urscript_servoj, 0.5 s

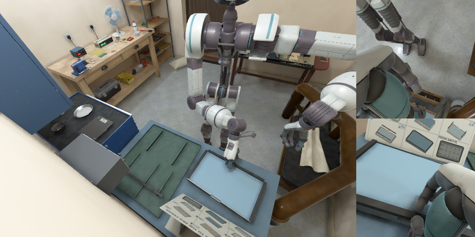R joints 20 -1 -51 103 -23 -85 73, 532 199 37, 12 24 -96, 94 -33 3, 0, tips 24 43 133, 27 73 135, 9 54 87. L joints 83 88 -91 124 91 -77 -108, 413 464 209, 39 24 -89, 69 56 46, 25, tips 21 -35 153, 30 -81 155, 6 -81 155. Torso joints 564. Base. Camera 1038 142 992, -59 -33 -74, -38 92 -10
servoj([0.3535, -0.0200, -0.8822, 1.7890, -0.3993, -1.4752, 1.2750]) # right
rq_move(255) # right
set_thumb([0.024, 0.043, 0.133]) # right
set_index([0.027, 0.073, 0.135]) # right
set_middle([0.009, 0.054, 0.087]) # right
servoj([1.4426, 1.5416, -1.5815, 2.1711, 1.5875, -1.3465, -1.8817]) # left
rq_move(201) # left
set_thumb([0.021, -0.035, 0.153]) # left
set_index([0.030, -0.081, 0.155]) # left
set_middle([0.006, -0.081, 0.155]) # left
set_torso([0.564])
set_base([0.000, 0.000, 0.0000])

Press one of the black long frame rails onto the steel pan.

servoj([0.3538, -0.0122, -0.8916, 1.7558, -0.3994, -1.4439, 1.2989]) # right
set_thumb([0.026, 0.053, 0.129]) # right
set_index([0.028, 0.064, 0.131]) # right
set_middle([0.009, 0.054, 0.080]) # right
servoj([1.4429, 1.5395, -1.5812, 2.1662, 1.5893, -1.3468, -1.8848]) # left
set_thumb([0.022, -0.036, 0.153]) # left
set_middle([0.005, -0.081, 0.155]) # left
set_base([0.000, 0.000, -0.0001])
